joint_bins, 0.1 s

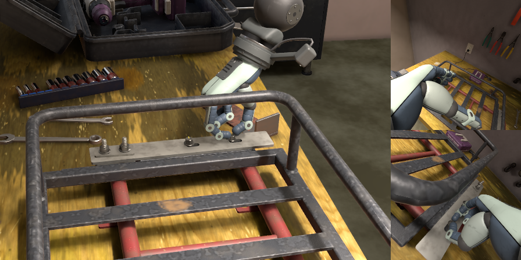R joints 140 5 16 114 17 6 22, 527 -140 977, -4 21 -98, 96 -27 -9, 0, tips 13 31 91, 16 46 93, 5 38 52, -8 36 47. L joints 158 49 65 103 56 -15 31, 517 160 1351, 33 -78 -53, -86 -48 17, 81, tips 13 10 103, 18 -89 104, 3 -89 105, -11 -90 102. Torso joints 757. Camera 1046 505 1470, -50 -71 -50, -83 56 2

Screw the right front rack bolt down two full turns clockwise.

128 125 130 127 134 126 140 0 128 128 128 128 128 128 128 128 128 128 128 128 128 128 128 128 128 128 128 255 128 128 128 128 128 128 128 128 128 128 128 128 128
